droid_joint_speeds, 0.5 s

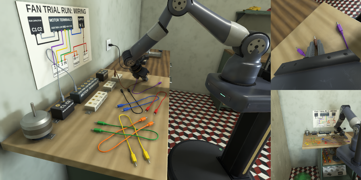R joints 17 72 64 -38 75 -38, 467 -260 16, -53 -47 -71, -67 75 1, 13. Torso joints 542. Base. Camera 649 649 388, -12 -89 -44, -99 10 6

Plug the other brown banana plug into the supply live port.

[0.07, -0.25, 0.14, 0.17, -0.12, -0.05, 1.00, 0.000, 0.000, 0.000, 0.000]
